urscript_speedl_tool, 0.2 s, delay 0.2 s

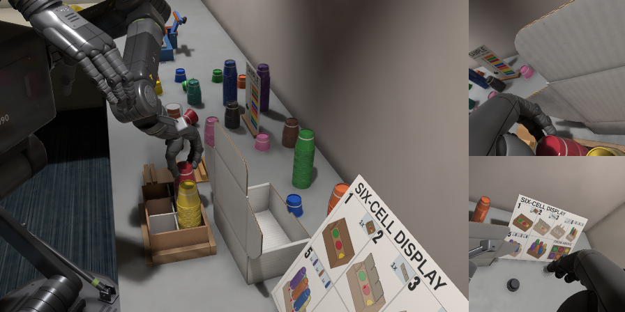R -211 306 664, 0 100 0, 94 0 -34, 96, tips 15 -12 123, 21 106 124, 4 106 125, -13 107 122, -28 104 102. L -108 573 858, 0 100 0, -61 0 -79, 33, tips 16 -20 124, 24 -69 125, 6 -68 125, -10 -43 56, -22 -42 51. Base. Camera 745, 0 54 84, 100 0 0

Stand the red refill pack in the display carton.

speedl(in_tool([0.000, 0.000, 0.000, 0.00, 0.00, 0.00]), a=5) # right
rq_move(0) # right
set_thumb([0.000, 0.000, 0.000]) # right
set_index([0.000, 0.000, 0.000]) # right
set_middle([0.000, 0.000, 0.000]) # right
set_ring([0.000, 0.000, 0.000]) # right
set_little([0.000, 0.000, 0.000]) # right
speedl(in_tool([0.000, -0.001, 0.005, 0.00, 0.00, 0.00]), a=5) # left
rq_move(205) # left
set_thumb([0.000, 0.000, 0.000]) # left
set_index([0.000, 0.000, 0.000]) # left
set_middle([0.001, -0.007, 0.002]) # left
set_ring([0.000, 0.000, 0.000]) # left
set_little([0.000, 0.000, 0.000]) # left
set_base([0.000, 0.000, 0.00])
